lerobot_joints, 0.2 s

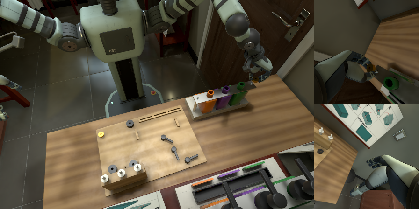R joints 170 36 40 89 77 -27 -37, 475 -329 1138, 1 1 -100, 96 -29 0, 81, tips 13 -10 103, 18 89 104, 3 90 105, -11 90 102. L joints 152 38 15 86 70 -10 3, 495 504 961, -1 -1 -100, -37 -93 1, 18, tips 13 -24 104, 20 -56 105, 6 -54 105, -8 -36 47. Torso joints 597. Base. Camera 852 -3 1536, -52 12 -84, 28 96 -3
{"right_j1.pos": 169.8, "right_j2.pos": 36.3, "right_j3.pos": 39.8, "right_j4.pos": 88.5, "right_j5.pos": 77.4, "right_j6.pos": -26.9, "right_j7.pos": -37.1, "right_grip.pos": 100, "right_thumb_x.pos": 12.5, "right_thumb_y.pos": -10.3, "right_thumb_z.pos": 103.3, "right_index_x.pos": 17.7, "right_index_y.pos": 89.0, "right_index_z.pos": 104.3, "right_middle_x.pos": 3.3, "right_middle_y.pos": 89.6, "right_middle_z.pos": 105.3, "right_ring_x.pos": -10.5, "right_ring_y.pos": 89.9, "right_ring_z.pos": 102.2, "left_j1.pos": 152.4, "left_j2.pos": 37.7, "left_j3.pos": 14.5, "left_j4.pos": 86.0, "left_j5.pos": 70.0, "left_j6.pos": -9.5, "left_j7.pos": 2.6, "left_grip.pos": 23, "left_thumb_x.pos": 13.1, "left_thumb_y.pos": -24.1, "left_thumb_z.pos": 104.1, "left_index_x.pos": 20.4, "left_index_y.pos": -55.8, "left_index_z.pos": 105.3, "left_middle_x.pos": 5.6, "left_middle_y.pos": -54.1, "left_middle_z.pos": 104.6, "left_ring_x.pos": -8.3, "left_ring_y.pos": -35.7, "left_ring_z.pos": 47.2, "t1.pos": 597.1, "forward.pos": 0.0, "left.pos": 0.0, "turn_left.pos": 0.0}

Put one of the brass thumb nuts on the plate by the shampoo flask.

{"right_j1.pos": 169.8, "right_j2.pos": 36.3, "right_j3.pos": 39.8, "right_j4.pos": 88.5, "right_j5.pos": 77.4, "right_j6.pos": -26.9, "right_j7.pos": -37.1, "right_grip.pos": 100, "right_thumb_x.pos": 12.5, "right_thumb_y.pos": -10.3, "right_thumb_z.pos": 103.3, "right_index_x.pos": 17.8, "right_index_y.pos": 89.0, "right_index_z.pos": 104.3, "right_middle_x.pos": 3.3, "right_middle_y.pos": 89.6, "right_middle_z.pos": 105.3, "right_ring_x.pos": -10.6, "right_ring_y.pos": 89.9, "right_ring_z.pos": 102.2, "left_j1.pos": 152.3, "left_j2.pos": 38.0, "left_j3.pos": 14.1, "left_j4.pos": 86.2, "left_j5.pos": 70.0, "left_j6.pos": -9.0, "left_j7.pos": 2.9, "left_grip.pos": 4, "left_thumb_x.pos": 13.9, "left_thumb_y.pos": -31.9, "left_thumb_z.pos": 102.3, "left_index_x.pos": 19.6, "left_index_y.pos": -50.9, "left_index_z.pos": 104.1, "left_middle_x.pos": 5.5, "left_middle_y.pos": -51.8, "left_middle_z.pos": 103.8, "left_ring_x.pos": -8.3, "left_ring_y.pos": -35.8, "left_ring_z.pos": 47.1, "t1.pos": 597.1, "forward.pos": 0.1, "left.pos": 0.0, "turn_left.pos": 0.0}
